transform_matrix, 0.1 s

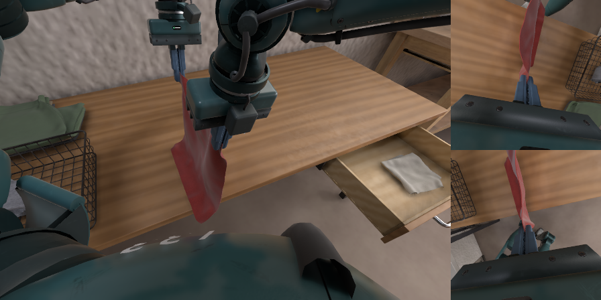R 323 119 1046, 7 22 -97, 68 -72 -12, 2. L 508 301 1042, -23 -6 -97, -68 72 12, 2. Base. Head 20 49. Camera 103 27 1294, 62 23 -75, 35 -94 0
right matrix: 0.730 0.680 0.068 0.323 0.654 -0.724 0.219 0.119 0.199 -0.116 -0.973 1.046; gripper: 0.002
left matrix: -0.691 -0.684 -0.235 0.508 -0.692 0.720 -0.058 0.301 0.208 0.123 -0.970 1.042; gripper: 0.002
base: 0.000 0.000 0.000
head: 0.352 0.850

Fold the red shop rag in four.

right matrix: 0.731 0.679 0.069 0.338 0.653 -0.725 0.218 0.103 0.198 -0.114 -0.974 1.032; gripper: 0.000
left matrix: -0.691 -0.685 -0.232 0.523 -0.693 0.719 -0.058 0.286 0.207 0.120 -0.971 1.028; gripper: 0.000
head: 0.350 0.849
